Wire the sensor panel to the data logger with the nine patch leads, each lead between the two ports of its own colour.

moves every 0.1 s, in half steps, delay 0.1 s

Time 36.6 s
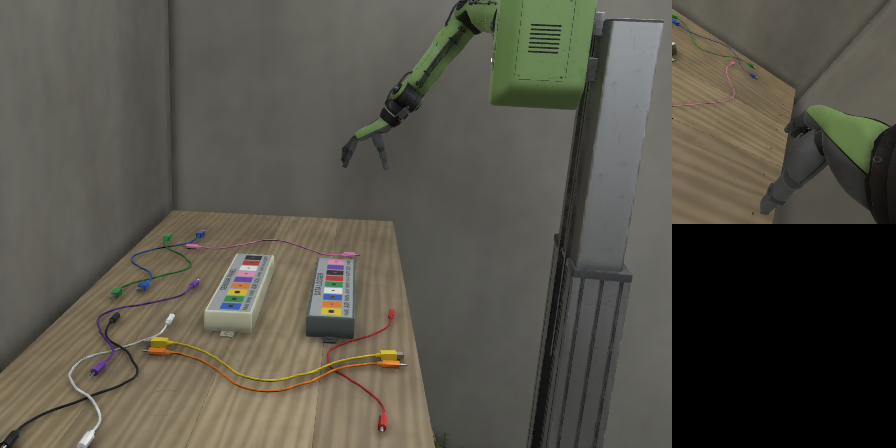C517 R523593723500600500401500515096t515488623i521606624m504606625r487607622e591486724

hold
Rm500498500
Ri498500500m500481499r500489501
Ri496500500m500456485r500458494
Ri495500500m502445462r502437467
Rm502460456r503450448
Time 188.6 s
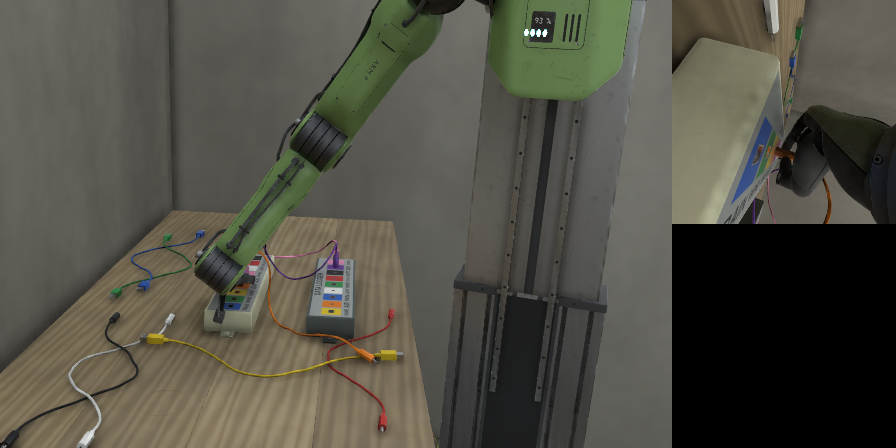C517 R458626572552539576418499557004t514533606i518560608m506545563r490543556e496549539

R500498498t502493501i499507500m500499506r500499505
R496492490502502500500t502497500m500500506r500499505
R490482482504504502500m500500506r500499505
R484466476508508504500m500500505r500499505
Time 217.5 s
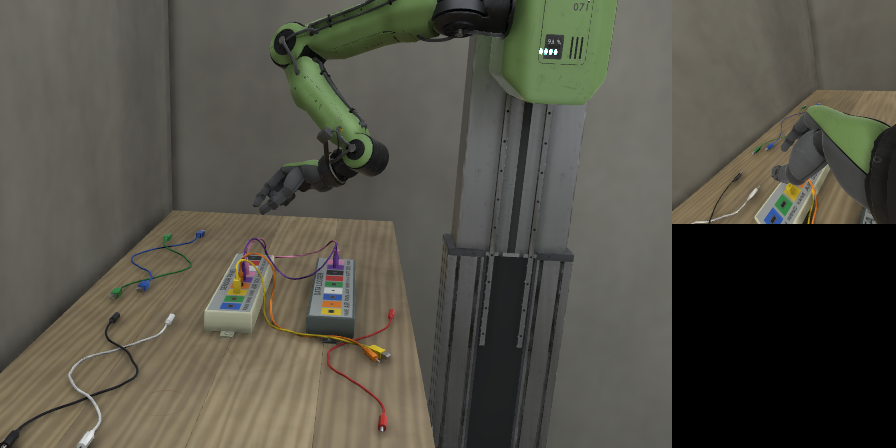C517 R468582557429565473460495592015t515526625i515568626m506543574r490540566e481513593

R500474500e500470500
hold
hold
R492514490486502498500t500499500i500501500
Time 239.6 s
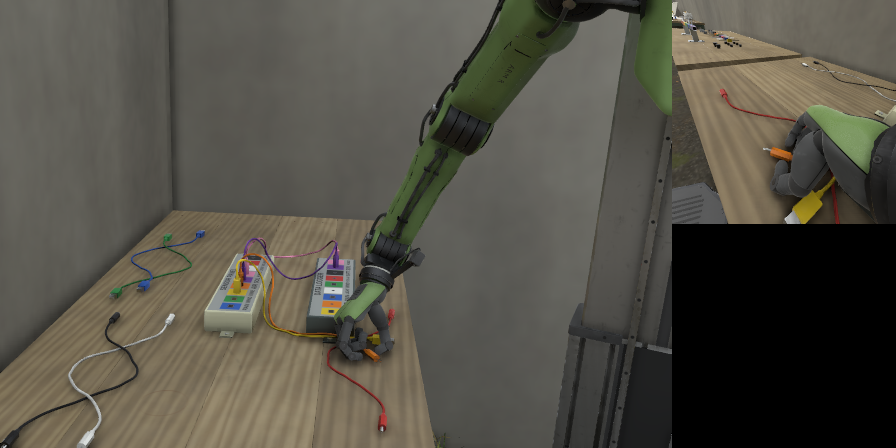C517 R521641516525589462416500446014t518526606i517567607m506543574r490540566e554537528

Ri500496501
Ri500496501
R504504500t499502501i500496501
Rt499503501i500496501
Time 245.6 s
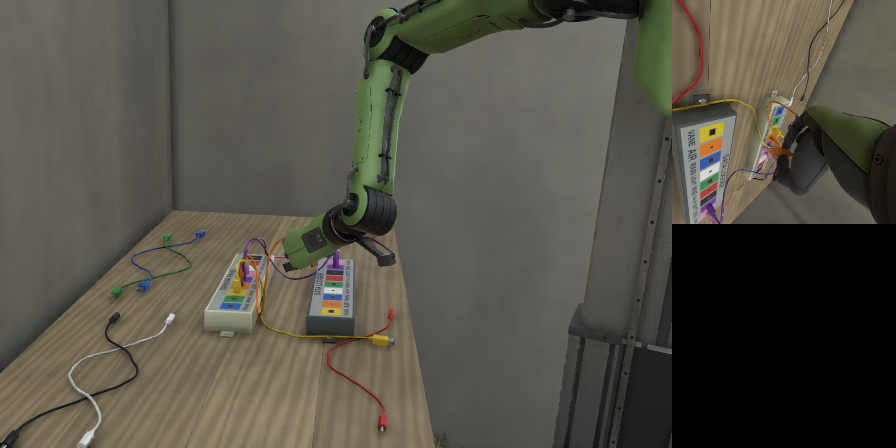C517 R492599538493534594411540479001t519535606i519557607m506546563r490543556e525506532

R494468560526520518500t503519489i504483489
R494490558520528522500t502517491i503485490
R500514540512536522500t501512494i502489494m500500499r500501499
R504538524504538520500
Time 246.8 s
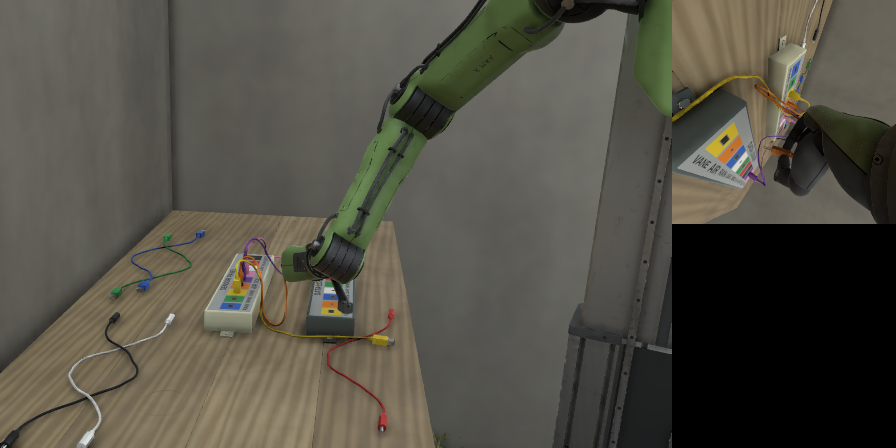C517 R495613553530529591405519525001t518535606i518557608m506546563r490543556e537531526

Ri502491495
hold
hold
R514506502496510514500
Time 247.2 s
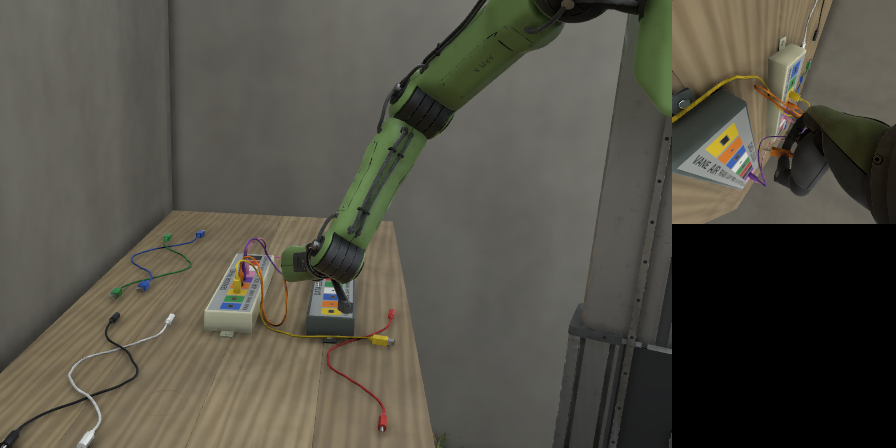C517 R495613553530530591405519525001t517535606i519557608m506546562r490544555e537530526

R528512504494522526500
R532514504494524528500
R528514504496520524500
R522514504496516520500
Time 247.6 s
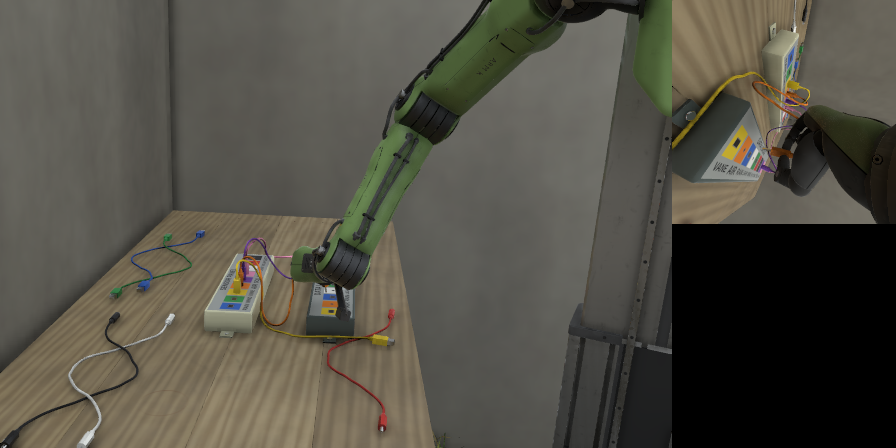C517 R501616553536538585407504537001t517535606i519557608m506546562r490544555e539533526

R518514502496514516500
R512514500496510510500
R506510500496506506500
R504506500
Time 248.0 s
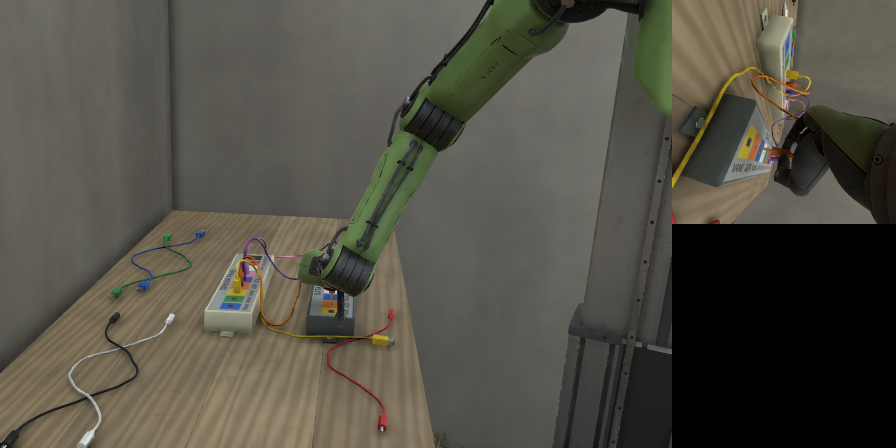C517 R504619553539544581411495545002t517535606i519557608m506546562r490544555e541535525

R502502500
hold
hold
R500502500500504502500
R500506500502506502500
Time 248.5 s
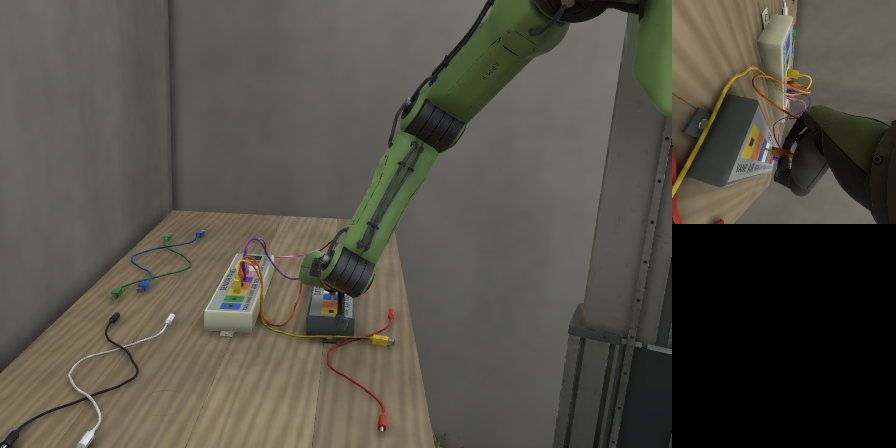C517 R504620553539545580411495546002t517535606i519557608m506546562r490544555e542536524

R500508500502506500500
R500508500500504500500
R500508500500504500500
R500508500
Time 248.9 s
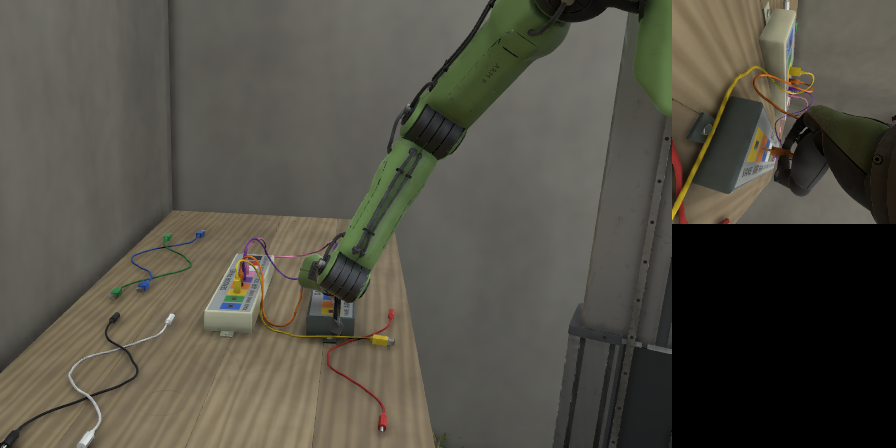C517 R505622553542545579413494550002t517535606i519557608m506546562r490544555e542538522

hold
hold
Rt502512494i502489494m500500501r500499501
Rt502513493i502487492
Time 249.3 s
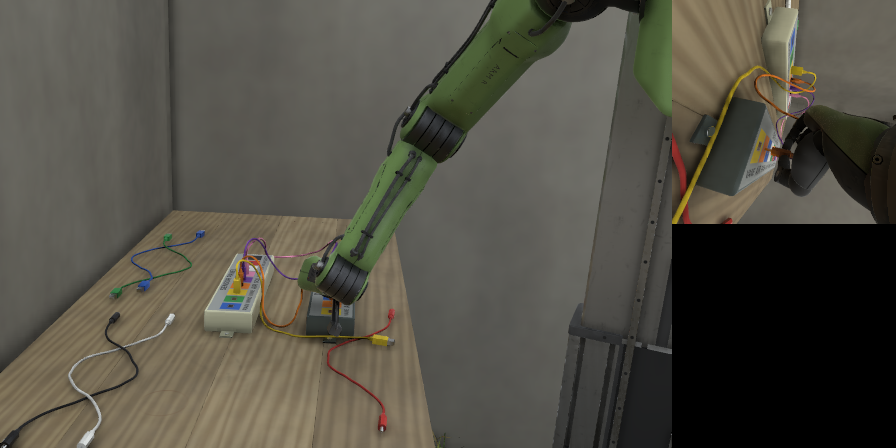C517 R505622553543545578414494551001t517535606i519557608m506546562r490544555e542539521

Rt502515492i501485491
Rt502517490i501484489
R502500500500500500500t503519489i502482488
Rt503518490i503483489
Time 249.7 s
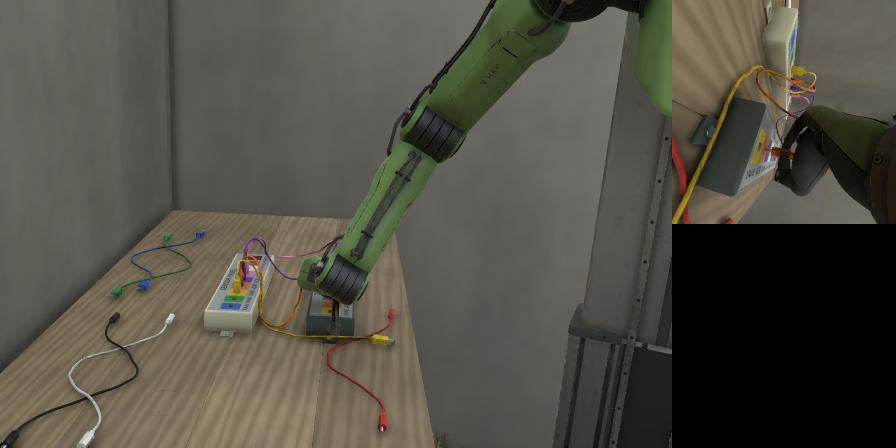C517 R505623553543545578414494551001t517535606i519557608m506546563r490543556e542539521

R500500500t502513493i502487493r500501499
Rt502509496i502491496m500500499
R500506500500502500500t502510495i501490495
R502512498498504500500t502512494i500488493
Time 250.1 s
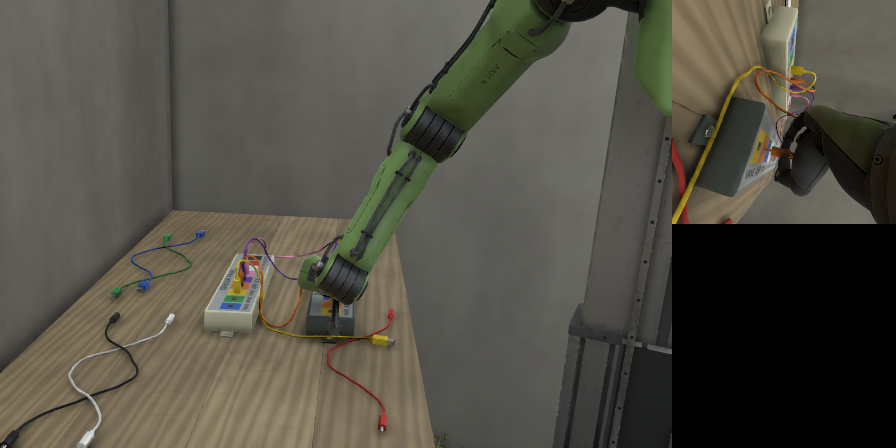C517 R504623554543545578414494551001t517535606i520557608m506546562r490544555e542539521

R502512498498504500500t503514492i502486491m500500501r500499501
Rt503516491i503485490
Rt503518490i503483489
Rt504519488i504482488
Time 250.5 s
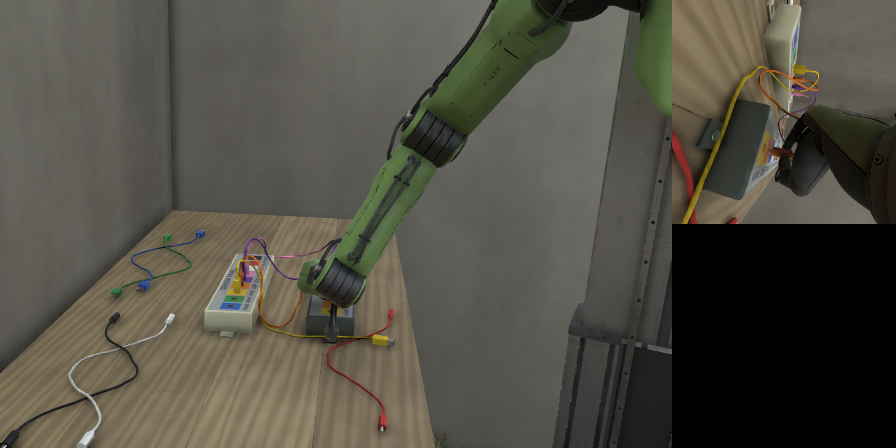C517 R505624553545545577415494553001t516535606i519557608m506546563r490543556e541541519

Rt504519489
hold
hold
hold
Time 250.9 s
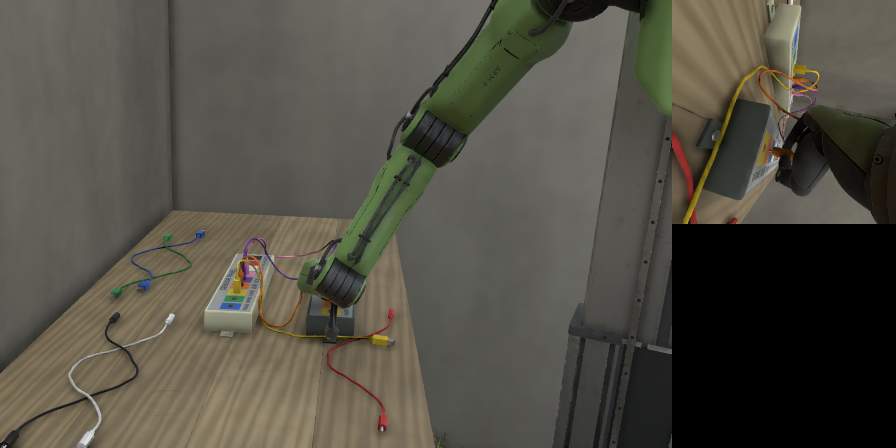C517 R505624553545545577415494553001t516536606i519557608m506546563r490543556e542541519

R502508500500502498500t505522485i505479485
R502512500500504498500t505523485i505478485
R502516498498506500500
R502518498498506500500i505478485
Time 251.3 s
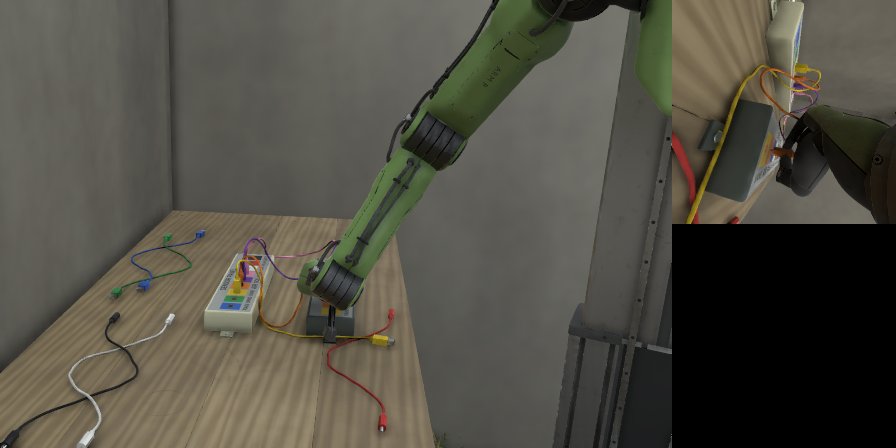C517 R505625554546545577416494554000t515536605i519557607m506546563r490543556e541542518

R502516498
hold
hold
R500506500t505520488i504480487m500499501r500500501
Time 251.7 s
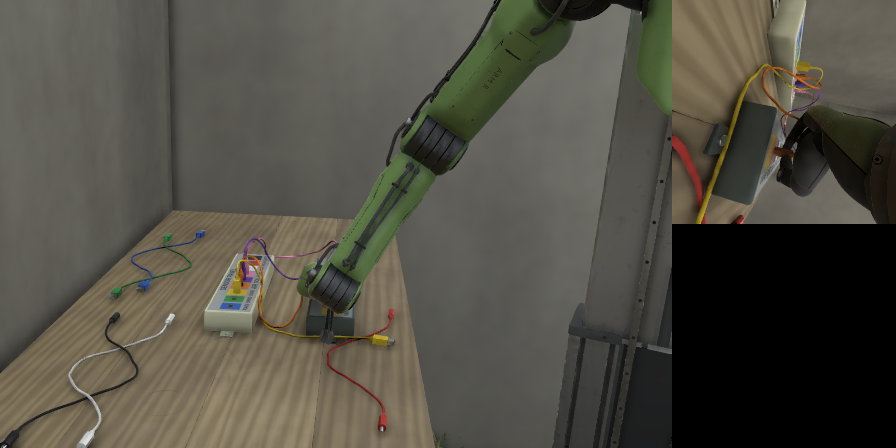C517 R505626553548545576418493556000t515536605i519557607m506546563r490543556e541543516

R500502500500500498500t504509496i502491494m500499505r500499504
Rt503496500i500505499m500499508r500498508
Rt502490502i498510500m500501507r500500507
Rt502489503i498511501m500500503r500499505
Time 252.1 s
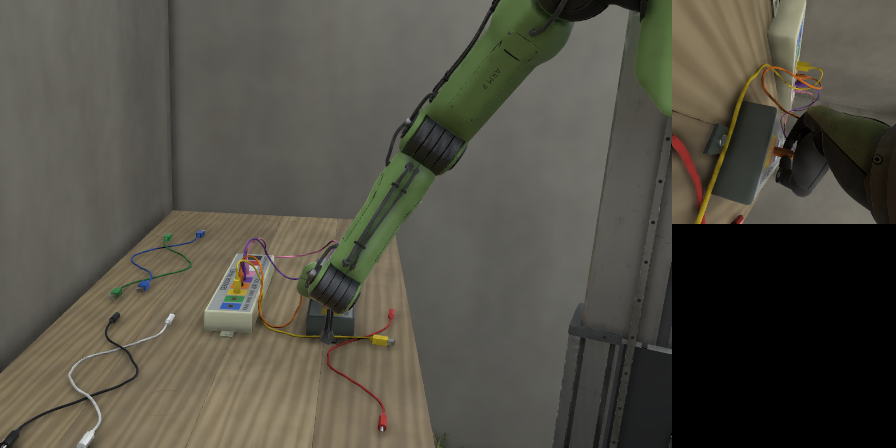C517 R505626553548545576418493556003t516534605i519560607m507544569r490541562e541543516

Rt501492501m500500502r500499503
Rt500498499i500502500m500499503
R500496498t500501499
R494492492502502500500i500499500
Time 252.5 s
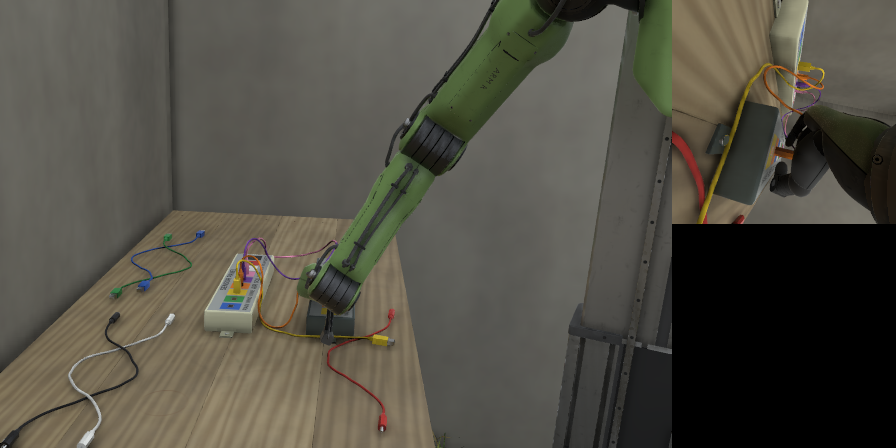C517 R505626553548544576418494556016t517525607i517568608m507544573r490540566e541543516

R490486484504502502500
R486472476508502502500
R484456474512504502500
R484434474520506502500r500500501
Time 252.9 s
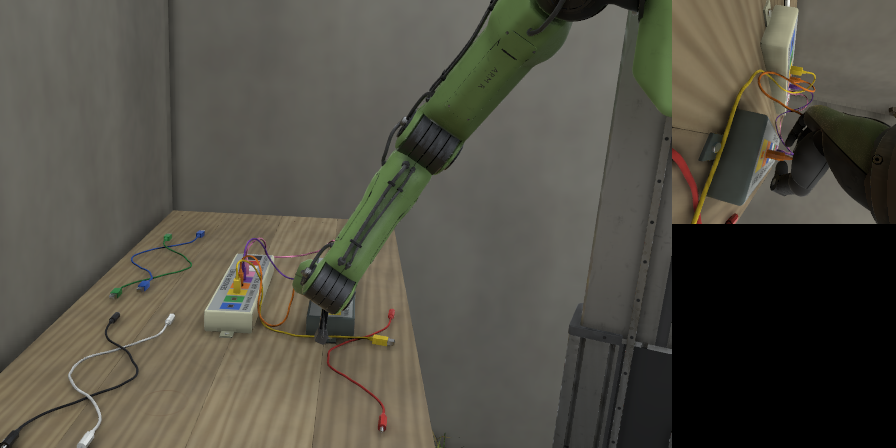C517 R503622550549542577418490557015t517526607i517568608m507544574r490540566e540543515

R486416478526506502500
R490408484524498500500
R492410488520486496500
R494420492510474488500
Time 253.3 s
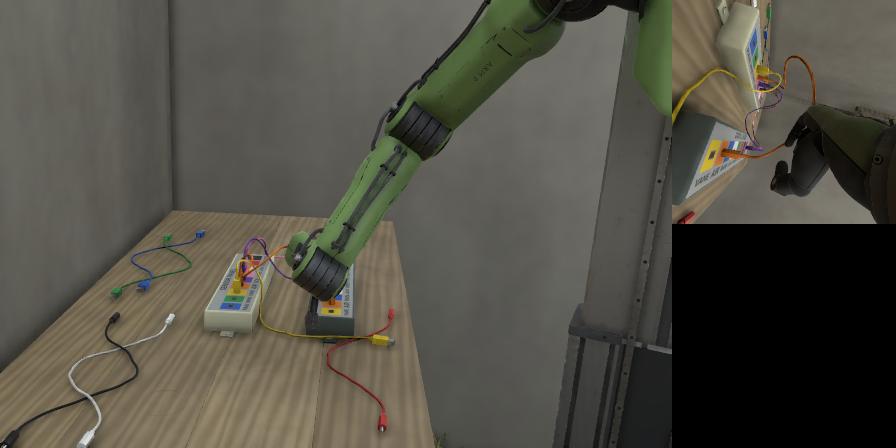C517 R500604545548529583418480554014t517526607i517567608m507544574r490540566e535538518

R496438492502466482500
R498460492498470484500
R498476490498480488500
R498486494500490494500
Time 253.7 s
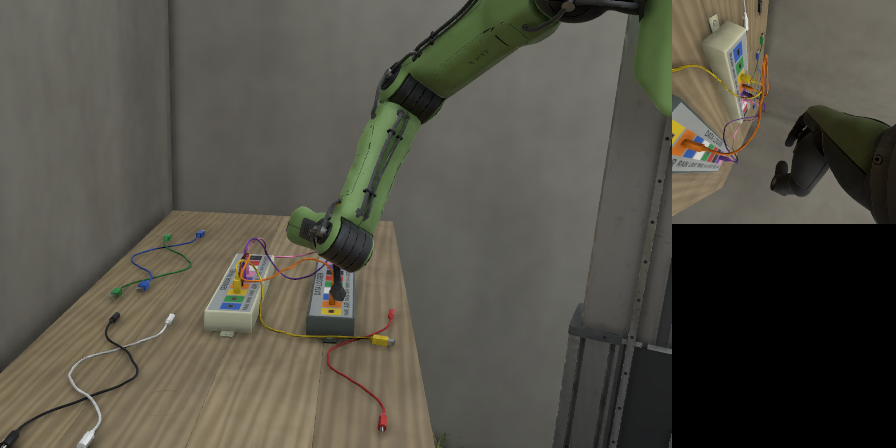C517 R498592544531523592407488534014t517526607i517567608m507544574r490540566e533525528

R498492498
hold
R500498500
hold
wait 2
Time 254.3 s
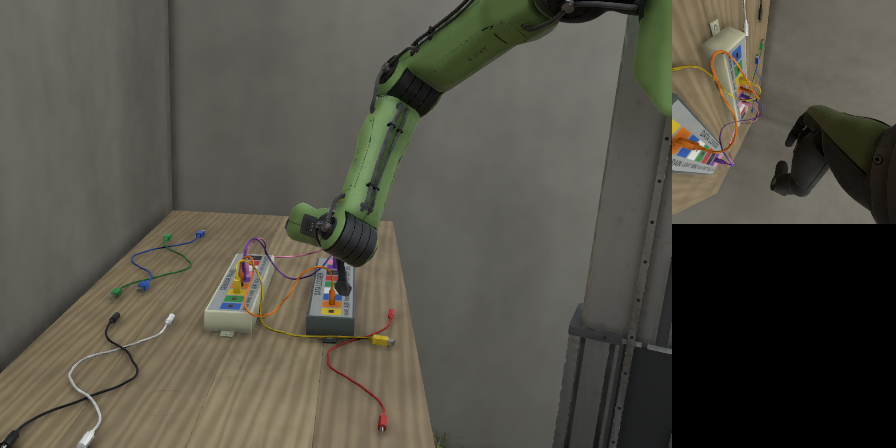C517 R498590543528522593406490531014t517526607i517567608m507544574r490540566e532523529

Rt500498504i499504506
Rt501488513i498515515
Rt500474517i498529516
Rt500469512i499531508
Rt499474503
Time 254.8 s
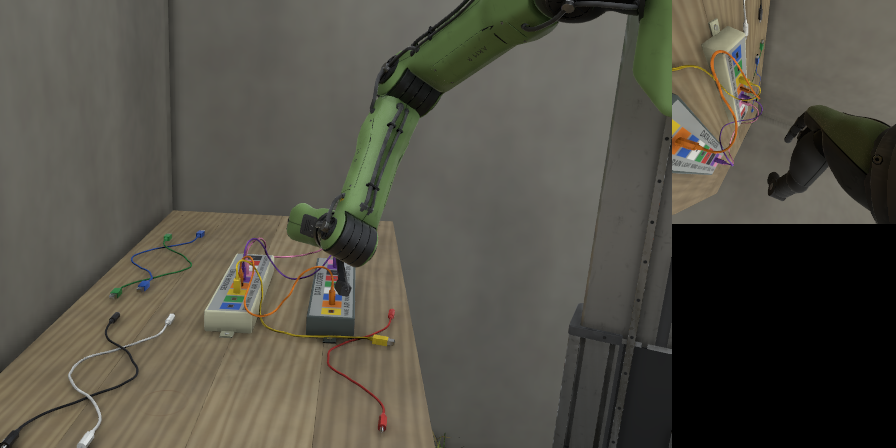C517 R498590543528522593406490531045t518508623i515592625m507544574r490540566e532523529

Rt498486499i501509499
Rt498494499
hold
R500500496t499508501i500497501
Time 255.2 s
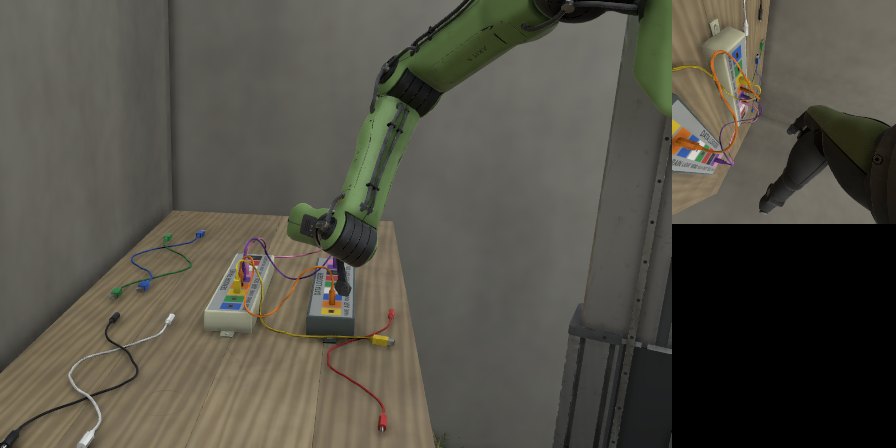C517 R498590543528522593406490531071t516488623i515605624m507544574r490540566e532523529

R492500474494496498500t499516501i499489501
R482500448488490496500t500515501i500488501
R471498422482486498500t500512500i500489500
R465498406480486498500t500513500i500490500
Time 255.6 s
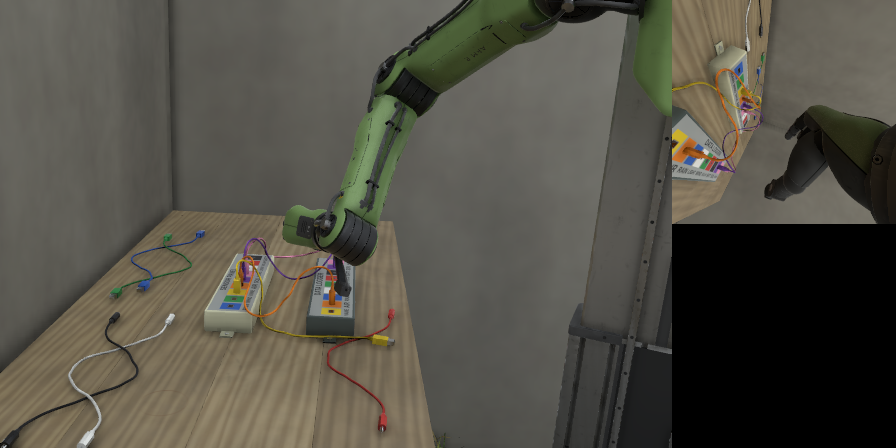C517 R495590536524527593404493527050t515503624i515592626m507544574r490540566e530523528

R463498406480488500500t500514500i500489500
R467500416480492502500t500513500i500489500
R473500434484494502500t500510500i500489500
R480498452488496502500t500507500i500488500
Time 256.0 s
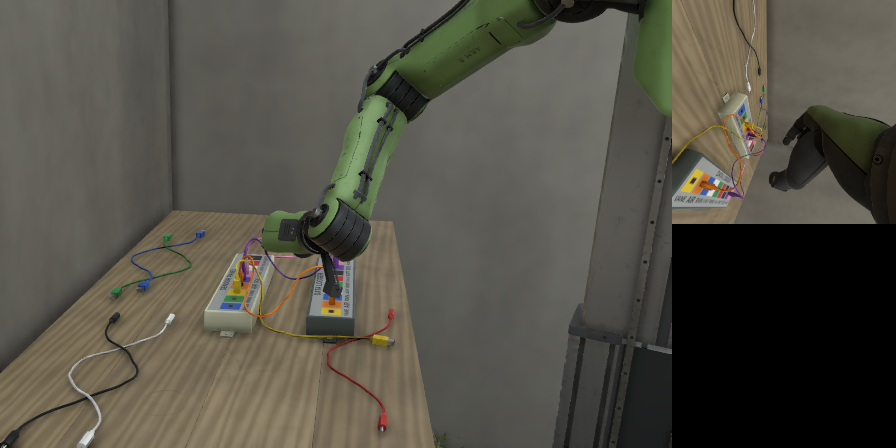C517 R487591516517541590402496520028t515519625i515579626m507544574r490540566e526525522

R490500474492498502500t501507498i501490498r500500499
R498500490t500500499i500497500r500500499
Rt501507498i501491498
Rt502522494i503477493m500500497r500501498
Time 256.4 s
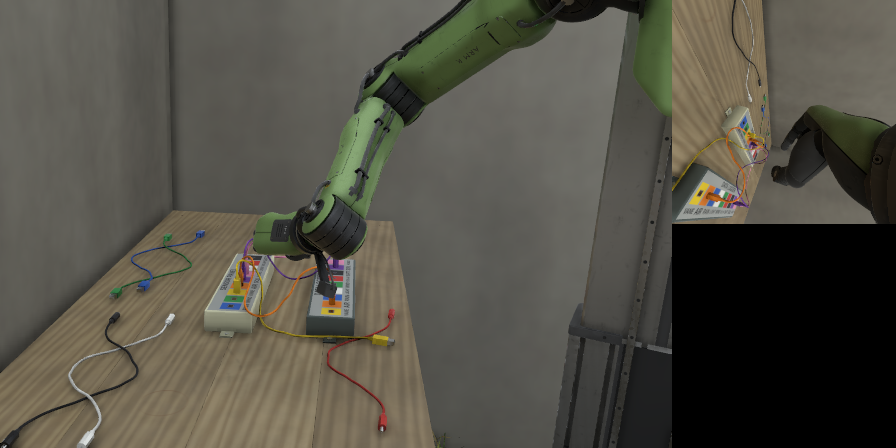C517 R485591511515545588402495519017t515525623i516569625m507544574r490540566e524526520

Rt500501500i500497499m500500501r500500501
Rt499492502i498509502r500500501
Rm500500502 B502500503
Rt499494502i499507502 B508500514
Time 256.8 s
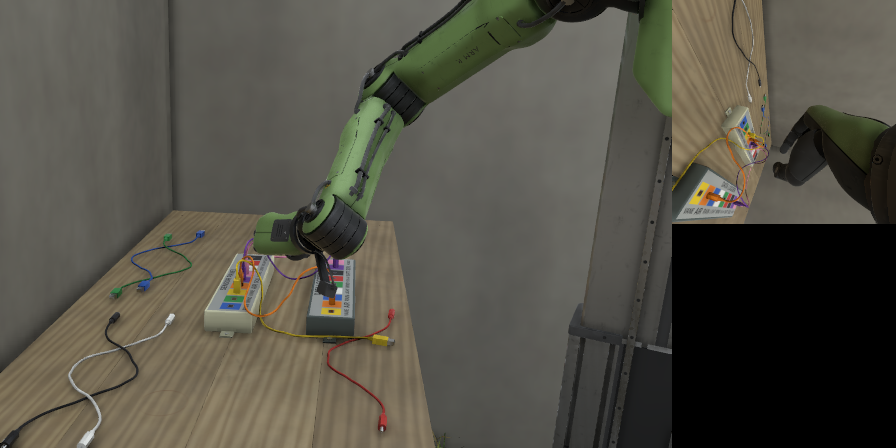C517 R485591511515545588402495519011t515528623i516565624m507544574r490540566e524526520

B517500529
B526501543
B534502555
R498498490 B539502564
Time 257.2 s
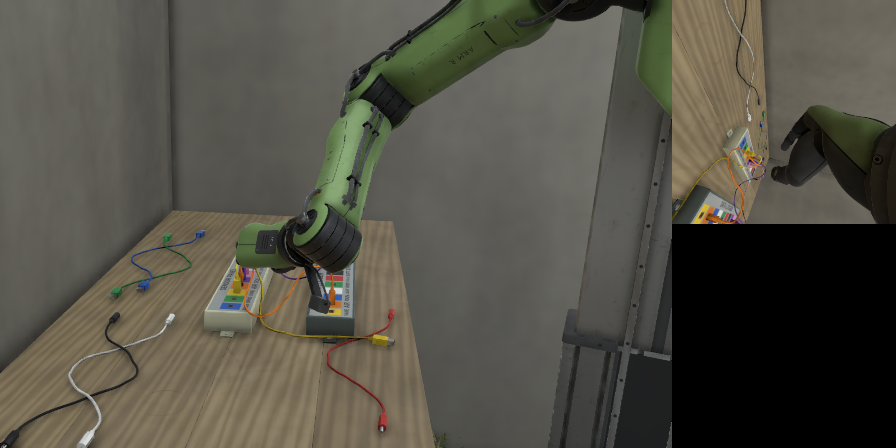C517 R478591491506546589401495509017t515525625i515569625m507544574r490540566e518526507

R500498492 B543503568
R502498498 B544503571
B543503570
B541503566
